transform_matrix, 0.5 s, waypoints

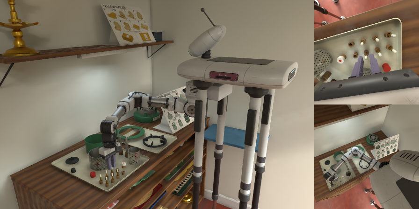R 442 509 922, 0 0 -100, -2 100 0, 20. Base. Camera -401 1225 1613, 57 -76 -31, -80 -59 -2
matrix: -1.000 -0.022 -0.003 0.442 -0.022 1.000 0.001 0.509 0.003 0.002 -1.000 0.922; gripper: 0.020
base: 0.000 0.000 0.000

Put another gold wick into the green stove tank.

matrix: -1.000 -0.021 -0.003 0.442 -0.021 1.000 0.001 0.508 0.003 0.002 -1.000 0.922; gripper: 0.003
